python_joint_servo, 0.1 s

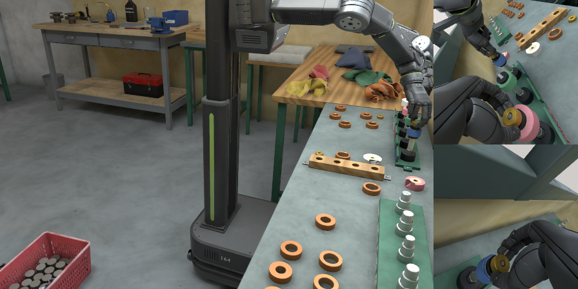R joints 96 12 -130 72 76 -76 129, 610 -152 141, 0 0 -100, 47 -88 0, 23, tips 13 21 104, 20 57 106, 5 57 105, -8 35 49, -18 35 45. L joints 77 20 -94 55 117 -53 -60, 610 47 140, 0 0 -100, -14 99 0, 23, tips 12 -22 105, 20 -59 106, 5 -56 105, -8 -36 47, -18 -35 43. Torso joints 779. Base. Camera 442 -1351 563, -35 83 -43, 92 39 0
right.servo_j([1.681, 0.204, -2.267, 1.265, 1.320, -1.327, 2.250])
right.gripper.move(0.023)
right.move_thumb(0.013, 0.021, 0.104)
right.move_index(0.020, 0.057, 0.106)
right.move_middle(0.005, 0.057, 0.105)
right.move_ring(-0.008, 0.035, 0.049)
right.move_little(-0.018, 0.035, 0.045)
left.servo_j([1.347, 0.350, -1.643, 0.968, 2.040, -0.926, -1.046])
left.gripper.move(0.023)
left.move_thumb(0.012, -0.022, 0.105)
left.move_index(0.020, -0.059, 0.106)
left.move_middle(0.005, -0.056, 0.105)
left.move_ring(-0.008, -0.036, 0.047)
left.move_little(-0.018, -0.035, 0.043)
torso.move(0.779)
base.move(0.000, 0.000, 0.000)

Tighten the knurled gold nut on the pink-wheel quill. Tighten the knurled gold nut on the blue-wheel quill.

right.servo_j([1.734, 0.353, -2.299, 1.500, 1.053, -1.065, 1.994])
right.gripper.move(0.030)
right.move_thumb(0.013, 0.017, 0.104)
right.move_index(0.020, 0.062, 0.106)
right.move_middle(0.005, 0.061, 0.105)
right.move_ring(-0.008, 0.035, 0.051)
right.move_little(-0.018, 0.035, 0.046)
left.servo_j([1.487, 0.437, -1.903, 1.278, 1.716, -0.558, -0.179])
left.gripper.move(0.029)
left.move_thumb(0.012, -0.018, 0.105)
left.move_index(0.020, -0.063, 0.106)
left.move_middle(0.005, -0.060, 0.105)
left.move_ring(-0.009, -0.035, 0.047)
left.move_little(-0.018, -0.034, 0.043)
